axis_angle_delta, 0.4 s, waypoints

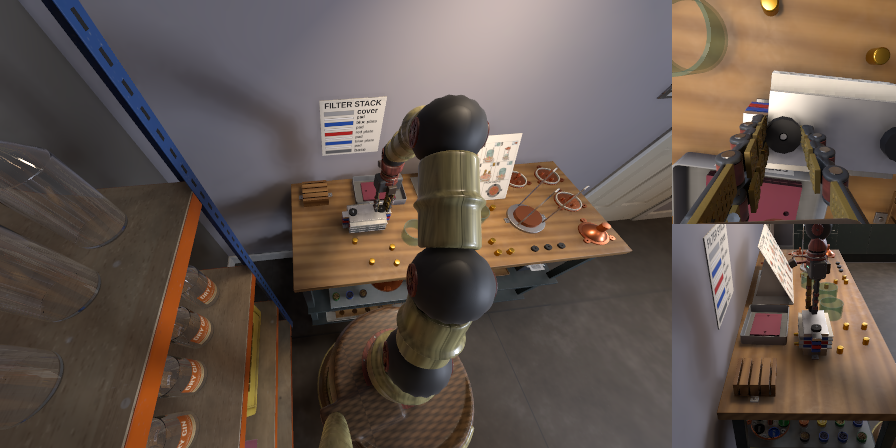R 571 -225 119, 0 0 -100, 8 100 0, 32. Base. Camera 45 165 927, 52 -19 -83, -34 -94 0

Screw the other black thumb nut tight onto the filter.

position: 0.0 -0.1 -0.1; rotation: 0.01 0.05 -1.00 5.9; gripper: 4.3
